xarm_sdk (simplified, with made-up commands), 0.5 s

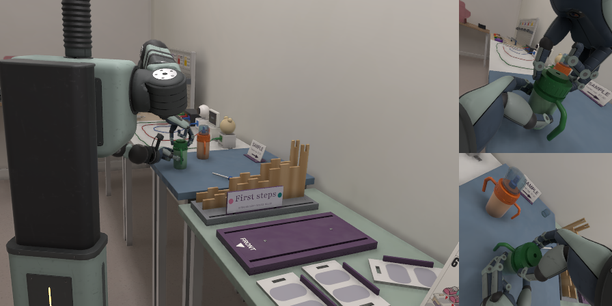R 571 -165 102, 0 0 -100, 13 -99 0, 47, tips 12 9 105, 20 68 105, 5 69 105, -8 34 49. L 568 -159 45, 38 -86 -34, -91 -41 0, 47, tips 13 -10 104, 20 -69 105, 5 -69 105, -9 -36 47. Base. Camera -948 -432 516, 96 5 -28, 7 -100 5
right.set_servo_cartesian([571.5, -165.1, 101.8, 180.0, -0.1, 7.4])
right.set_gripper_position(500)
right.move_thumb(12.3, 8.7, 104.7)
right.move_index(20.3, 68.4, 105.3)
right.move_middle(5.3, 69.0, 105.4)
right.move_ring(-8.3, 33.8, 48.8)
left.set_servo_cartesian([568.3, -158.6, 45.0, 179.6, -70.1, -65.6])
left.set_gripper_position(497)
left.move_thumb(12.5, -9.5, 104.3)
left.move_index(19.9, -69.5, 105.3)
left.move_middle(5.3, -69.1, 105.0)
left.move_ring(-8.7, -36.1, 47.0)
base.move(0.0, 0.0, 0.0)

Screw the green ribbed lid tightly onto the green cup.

right.set_servo_cartesian([570.5, -164.6, 102.2, 180.0, 0.0, 7.1])
right.set_gripper_position(541)
right.move_thumb(12.2, 6.2, 104.6)
right.move_index(20.3, 71.4, 105.4)
right.move_middle(5.2, 71.9, 105.4)
right.move_ring(-8.2, 33.8, 49.8)
left.set_servo_cartesian([567.8, -158.2, 45.2, 179.9, -70.1, -65.8])
left.set_gripper_position(342)
left.move_thumb(15.5, -38.6, 97.3)
left.move_index(18.8, -54.4, 103.3)
left.move_middle(4.4, -52.7, 101.1)
left.move_ring(-8.6, -35.6, 47.3)
base.move(0.0, 0.1, 0.0)
